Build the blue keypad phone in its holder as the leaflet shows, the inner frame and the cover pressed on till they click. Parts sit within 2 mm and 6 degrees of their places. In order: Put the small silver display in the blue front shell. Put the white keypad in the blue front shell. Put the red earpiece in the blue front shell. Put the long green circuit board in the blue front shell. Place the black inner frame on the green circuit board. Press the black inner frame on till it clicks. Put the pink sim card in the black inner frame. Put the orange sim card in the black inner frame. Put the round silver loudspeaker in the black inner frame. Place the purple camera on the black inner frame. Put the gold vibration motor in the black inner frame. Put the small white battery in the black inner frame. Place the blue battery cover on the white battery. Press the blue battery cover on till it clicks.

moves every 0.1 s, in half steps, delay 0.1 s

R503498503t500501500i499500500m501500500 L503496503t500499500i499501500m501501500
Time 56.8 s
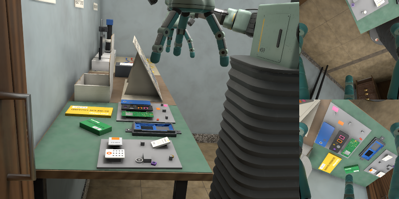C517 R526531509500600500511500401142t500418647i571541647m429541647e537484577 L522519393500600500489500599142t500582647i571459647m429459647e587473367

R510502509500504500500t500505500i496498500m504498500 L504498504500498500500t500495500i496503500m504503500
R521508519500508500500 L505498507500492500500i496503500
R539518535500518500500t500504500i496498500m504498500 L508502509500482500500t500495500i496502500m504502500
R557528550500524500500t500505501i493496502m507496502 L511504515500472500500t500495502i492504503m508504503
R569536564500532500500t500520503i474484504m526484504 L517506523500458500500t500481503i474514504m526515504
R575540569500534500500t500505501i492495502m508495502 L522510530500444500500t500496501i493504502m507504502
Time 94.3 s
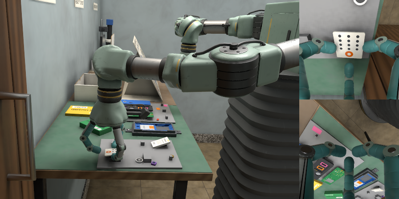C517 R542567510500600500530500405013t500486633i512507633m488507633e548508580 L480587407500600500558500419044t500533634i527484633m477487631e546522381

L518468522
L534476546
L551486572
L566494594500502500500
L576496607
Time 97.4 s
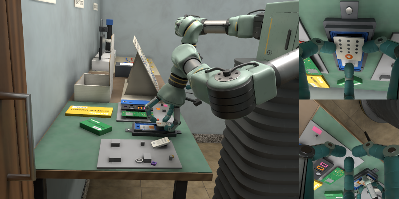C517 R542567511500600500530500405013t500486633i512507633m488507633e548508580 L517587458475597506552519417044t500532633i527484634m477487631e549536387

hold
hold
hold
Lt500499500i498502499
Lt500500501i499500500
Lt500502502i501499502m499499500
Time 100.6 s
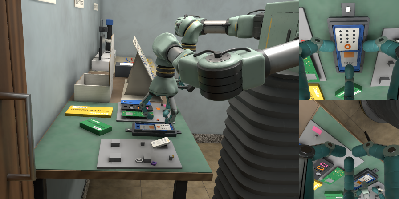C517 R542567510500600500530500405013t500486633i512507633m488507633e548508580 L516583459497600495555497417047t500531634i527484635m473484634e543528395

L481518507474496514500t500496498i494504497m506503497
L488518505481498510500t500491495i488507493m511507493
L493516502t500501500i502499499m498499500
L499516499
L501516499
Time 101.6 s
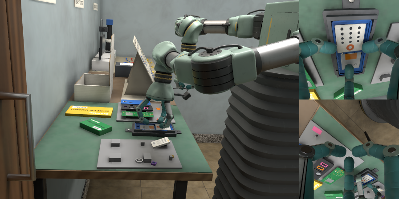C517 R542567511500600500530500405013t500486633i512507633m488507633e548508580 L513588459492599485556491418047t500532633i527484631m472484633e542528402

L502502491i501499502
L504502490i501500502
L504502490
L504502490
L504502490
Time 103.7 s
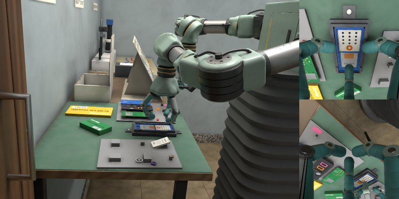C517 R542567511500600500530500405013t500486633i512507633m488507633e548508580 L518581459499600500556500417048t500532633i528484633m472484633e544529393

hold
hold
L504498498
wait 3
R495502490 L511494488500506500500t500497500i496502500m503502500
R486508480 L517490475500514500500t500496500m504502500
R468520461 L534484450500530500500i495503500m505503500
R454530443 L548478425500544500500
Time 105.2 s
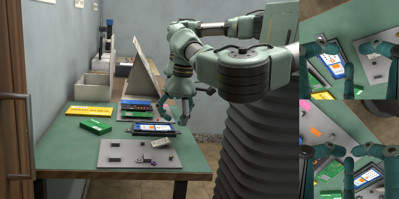C517 R528576495501600500530500405013t500486633i512507633m488507633e538514563 L531576438499600500516500401036t500526633i522487633m478487633e553521368

R436540427 L574464387499568499500
R450532442 L572466392500566497500
R464522460 L566470401500562497500
R480512477 L553476422499548499500
L539482447500534500500
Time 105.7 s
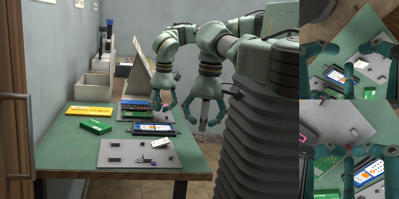C517 R517583483501600500530500405013t500486633i512507633m488507633e534518550 L545569416500600500471500404036t500526633i522487633m478487633e568512348

L522488472500520500500
hold
hold
hold
hold
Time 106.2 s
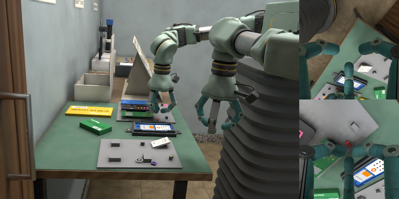C517 R516584482500600500530500405013t500486633i512507633m488507633e534518550 L549568410500600500460500408036t500526633i522487633m478487633e572511344

hold
hold
hold
R502496504 L502496504
hold
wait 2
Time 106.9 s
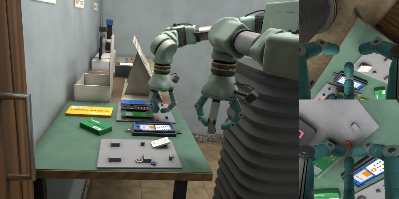C517 R516584482500600500530500405013t500486633i512507633m488507633e534518550 L549568411500600500460500408036t500526633i522487633m478487633e572510344

hold
R501506501
R501514501
R501524501
R501528501
R501530501
R501528501
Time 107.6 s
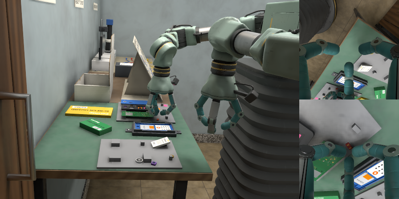C517 R516588482501600500530500405013t500486633i512507633m488507633e534521550 L549568411500600500460500408036t500526633i522487633m478487633e572510344

R501522501
R501516501
hold
hold
hold
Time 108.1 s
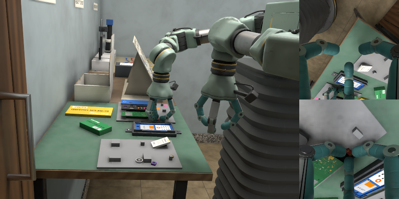C517 R516592482500600500530500405013t500486633i512507633m488507633e535523549 L549568411500600500460500408036t500526633i522487633m478487633e572510344

hold
Rt500505500i496498500m505498500
hold
Rt500505500i495497500m505497500
Rt500501499i498499499m501499499
Rt500502497i496498496m504497496
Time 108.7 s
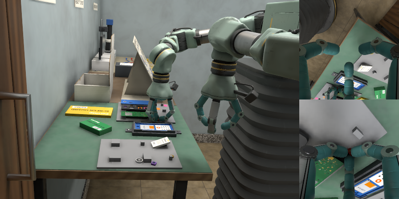C517 R516592482500600500530500405008t500488634i510506634m490506634e535523549 L549568411500600500460500408036t500526633i522487633m478487633e572510344

Ri497498497m504498496
hold
hold
R504492501
R504484501
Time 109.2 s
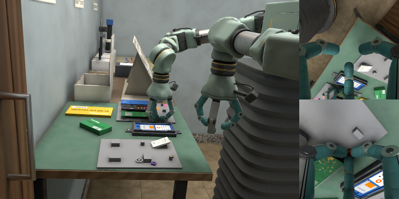C517 R516592482500600500530500405008t500488633i511506633m490506633e535523549 L549568411500600500460500408036t500526633i522487633m478487633e572510344

R501472501
R500462500
R492456488500496500500
R483458474500492500500
R467464452500484500500
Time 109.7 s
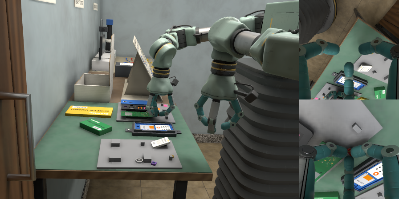C517 R515585481500600500531500405008t500488633i511506633m490506633e534519548 L549568411500600500460500408036t500526633i522487633m478487633e572510344

R455476436500478500500
R446484425500474503500
R443492420499474501500
R443496420499474501500
R445496424500474500500
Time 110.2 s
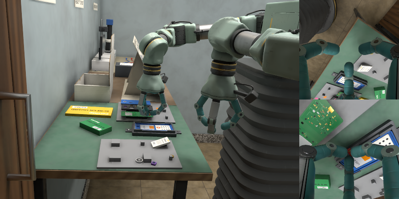C517 R504583466500600500546500411008t500488633i511506633m490506633e530515532 L549568411500600500460500408036t500526633i522487633m478487633e572510344

R454498438500478500500
R466496454499484501500
R481498473499490501500
hold
hold
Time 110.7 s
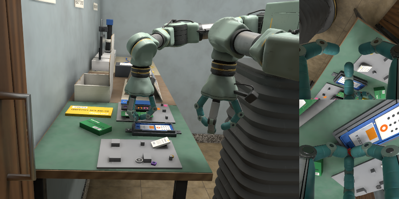C517 R497583457500600500556500417008t500488633i511506633m490506633e530514519 L549568410500600500460500408036t500526633i522487633m478487633e572510345

hold
hold
hold
R503502503
R503508503
R503514503500498500500
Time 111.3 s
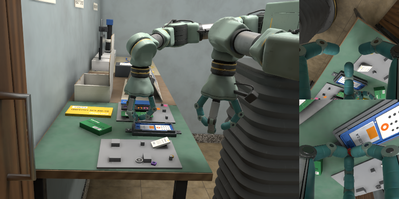C517 R497583457500600500556500417008t500488633i511506633m490506633e530514519 L549568411500600500460500408036t500526633i522487633m478487633e572510344

R503520503500496500500
R503520500
R503520500
R501514501
R503510503
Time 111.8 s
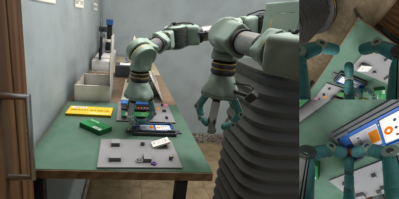C517 R497587457500600500557500418008t500488633i511506633m490506633e530517518 L549568411500600500460500408036t500526633i522487633m478487633e572510344

hold
hold
hold
hold
hold
Rt500501499i498499499m502499498
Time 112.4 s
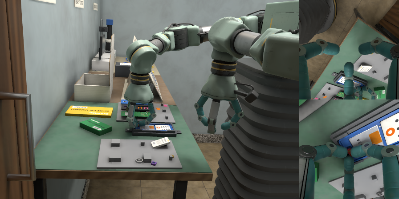C517 R497588457500600500557500418008t500488633i511506633m490506633e530517518 L549568411500600500460500408036t500526633i522487633m478487633e572510344

Rt500501500i499500500m500500501
Rt500498500i501501500m499501500
Rt500497500i503502500m497502500
Rt500495500i504502500m496502500
Ri504502500m496502500
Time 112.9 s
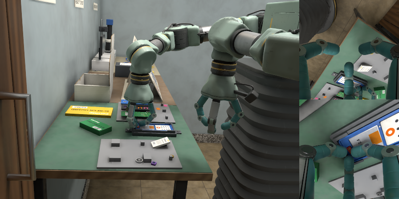C517 R497588457500600500557500418012t500486633i512507633m489507633e530518518 L549568411500600500460500408036t500526633i522487633m478487633e572510345

Rm496502501
hold
R501494501
R501486501m498501501
R501476501
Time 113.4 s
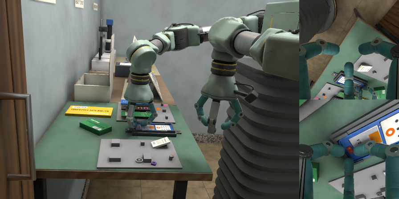C517 R497588457500600500557500418019t500483633i515508633m484509634e530517518 L549568411500600500460500408036t500526633i522487633m478487633e572510345

R503464503
R503462503m501500499
R503464503
R503474503
R503482503
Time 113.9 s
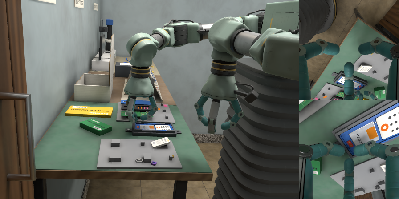C517 R497582457500600500557500418019t500483633i515508633m485509633e529513519 L549568411500600500460500408036t500526633i522487633m478487633e572510344

hold
hold
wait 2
Rt500498502i502501502m498501502
Rt500484511i514508511m486508511
Rt500464517i534520517m466520517
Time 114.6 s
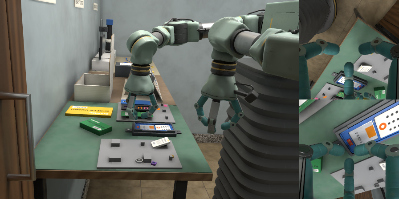C517 R497581457500600500557500418026t500479636i518510636m482511636e529513519 L549568411500600500460500408036t500526633i522487633m478487633e572510344

Rt500448512i548528512m452528512
Rt500455504i544525503m457525503
Rt500468497i527516497
Rm488507497
hold
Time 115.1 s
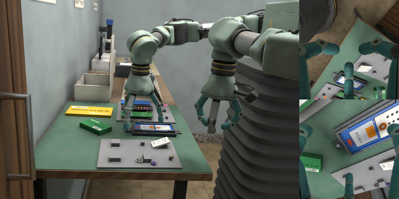C517 R497581457500600500557500418142t500420647i570540647m431540647e529513519 L549568411500600500460500408036t500526633i522487633m478487633e572510344

hold
R502498504t500512500i493496499m508495500
Rt500515500i490494499m510494500
R502496510499504501500m510494500
R502496513500506500500t500507500i491495500m509495500
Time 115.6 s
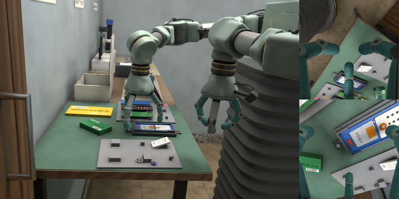C517 R497581457500600500557500418124t500432647i561535647m439536647e529513520 L549568411500600500460500408036t500526633i522487633m478487633e572510344

R502494518500510500500t500504500i489494500m509494500
R501494523500512500500t500504500i489494500m509494500
R501494525500514500500t500505500i490494500m509495500
R502494528499516501500t500506500i490494500m510495500
R502494531500518500500t500507500i489494500m510495500
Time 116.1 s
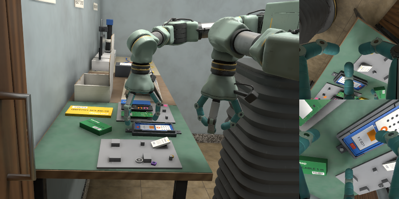C517 R497580461500600500550500414099t500439647i547527647m452528647e529513523 L549568411500600500460500408036t500526633i522487633m478487633e572510345

R502494534500518500500t500508500i490494500m510494500
R502494534500518500500t500508500i496497500m509495500
R502494534500518500500t500509500i496497500m504497500
R502494534500518500500t500508500m504498500
R502494534500518500500t500501500i499499500m501499500
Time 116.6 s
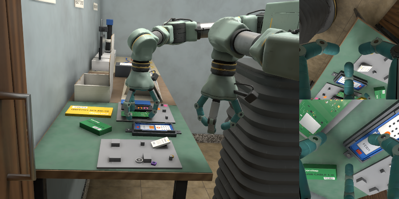C517 R497580467500600500539500408075t500452647i538522647m462522647e529513530 L549568411500600500460500408036t500526633i522487633m478487633e572510344

R502492534500518500500t500510499i484491497m516491496
R502492534500520500500t500503500i499500500m501499500
R500492533500520500500t500505500
R500494533500520500500m493504501
R500494533500518500500
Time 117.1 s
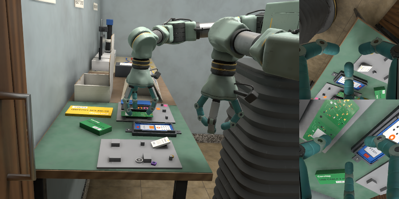C517 R497579473500600500526500404067t500457647i535520646m465520647e530513536 L549568411500600500460500408036t500526633i522487633m478487633e572510344

R502494534500518500500
R502494534500518500500
R503494532500518500500
R503494530500516500500
R502494528500514500500
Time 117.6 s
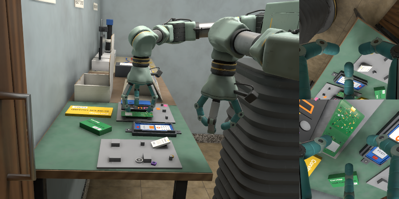C517 R497578479500600500514500401068t500458647i536521647m463521646e531513541 L549568411500600500460500408036t500526633i522487633m478487633e572510344

R501494523500512500500
R500496518500510500500
R502496513499508501500
R502498510
hold
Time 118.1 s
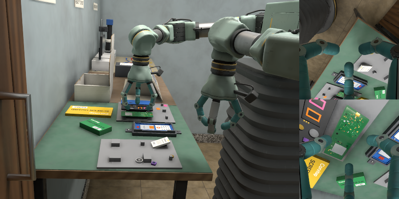C517 R497578483500600500507500400068t500458647i536521647m463521646e532513544 L549568411500600500460500408036t500526633i522487633m478487633e572510344

R503498503500502500500
hold
hold
hold
R501504501
R501512501500498500500
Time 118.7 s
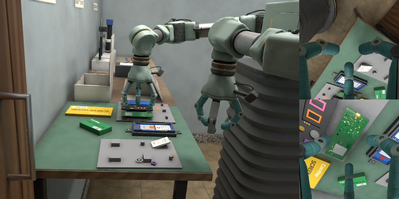C517 R497578483500600500507500400068t500458647i536521647m463521646e532513544 L549568411500600500460500408036t500526633i522487633m478487633e572510344

R501524501
R501528501
R501530501
R499526501
R501522501
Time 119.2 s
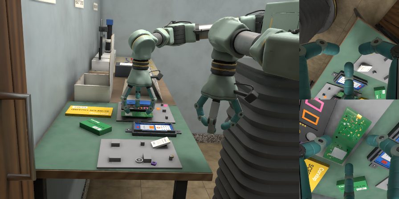C517 R497583483500600500507500400068t500458647i536521647m463521646e532517544 L549568411500600500460500408036t500526633i522487633m478487633e572510344

R501516501
hold
hold
hold
Rt500504500i496498500m504498500
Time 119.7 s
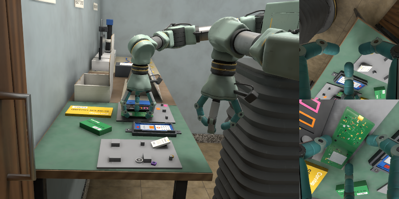C517 R496586483500600500507500400068t500458647i536521647m463521646e532518543 L549568411500600500460500408036t500526633i522487633m478487633e572510344

Rt500505500
Rt500505500i496497500m504498500
Rt500501500i496497500m504498500
Ri496497500m504497500
Rt500499500i496498500m504497500
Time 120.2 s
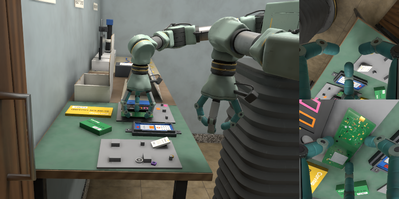C517 R496586483500600500507500400059t500462647i532519647m468519647e532518543 L549568411500600500460500408036t500526633i522487633m478487633e572510344

Rt500504499i497498499m503498499
Rt500506499i496498499m503498499
hold
Ri497498499
Rt500503500m502498500
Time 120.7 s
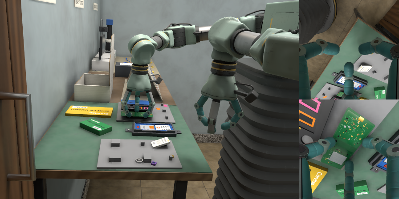C517 R496586483500600500507500400051t500465646i528517646m472517646e532518543 L549568411500600500460500408036t500526633i522487633m478487633e572510344

hold
hold
hold
R501492501
R503486503
R503472503
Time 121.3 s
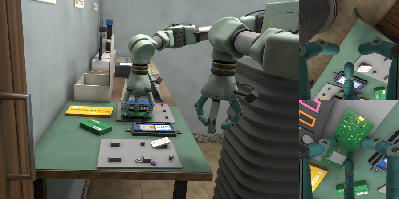C517 R496585483500600500507500400051t500465647i528517646m472517646e532518543 L549568411500600500460500408036t500526633i522487633m478487633e572510344

R504462498
R512456484
R519458466
R532464443
R540474428
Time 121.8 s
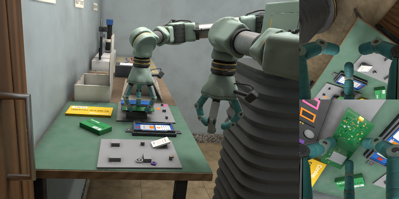C517 R498578479500600500507500400051t500465647i528517646m472517646e531514541 L549568411500600500460500408036t500526633i522487633m478487633e572510344

R546484418
R547492416
R541496427
R532498443
R519498466
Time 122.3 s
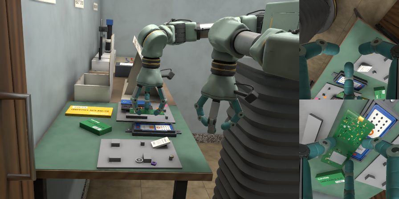C517 R506576463500600500507500400051t500465647i528517646m472517646e530514530 L549568410500600500460500408036t500526633i522487633m478487633e572510344

hold
R505498497
hold
hold
R508504497
R512510489501500501500
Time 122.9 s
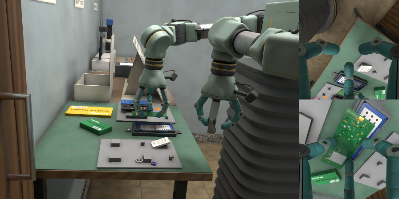C517 R508577461500600500507500400051t500465647i528517646m472517646e530514528 L549568411500600500460500408036t500526633i522487633m478487633e572510344

R517518481504500501500
R523524475
R524526473504500501500
R521526476503500503500
R515524484
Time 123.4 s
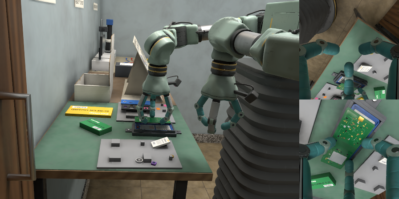C517 R511581456499600503507503400051t500465647i528517646m472517646e530517523 L549568410500600500460500408036t500526633i522487633m478487633e572510344

R509522492501498501500
R504516498
R503510500
hold
hold
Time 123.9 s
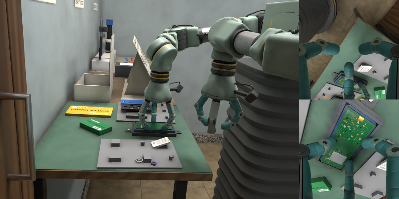C517 R512585455499600503508503400050t500465647i527517646m472516646e530519521 L549568411500600500460500408036t500526633i522487633m478487633e572510345

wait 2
Rt500501499i500499500m499500499
Rt500497500i504501501m496502500
Rt500495500i507503501m494503500
Ri508503501m494503501
Ri507504501
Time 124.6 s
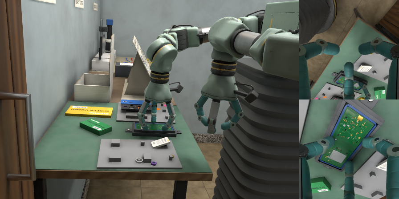C517 R512585455499600503508503400060t500461647i532518646m467519646e530519521 L549568411500600500460500408036t500526633i522487633m478487633e572510345

Ri506503501
Ri505503501
hold
R503494503
R503488503
R503478503
R503470503497500500500
